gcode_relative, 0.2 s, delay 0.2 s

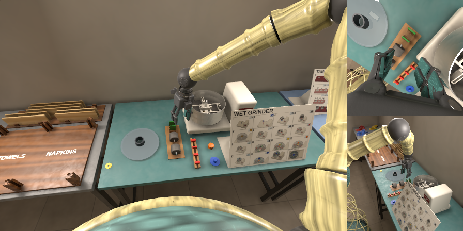R 675 -111 1020, -3 10 -99, 35 -93 -10, 62. Base. Camera 130 -10 1613, 69 -8 -72, -12 -99 0

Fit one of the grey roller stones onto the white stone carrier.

G91 G1 X-6.4 Y9.3 Z-21.2 A0.6 B-0.1 C-3.9 S61.9
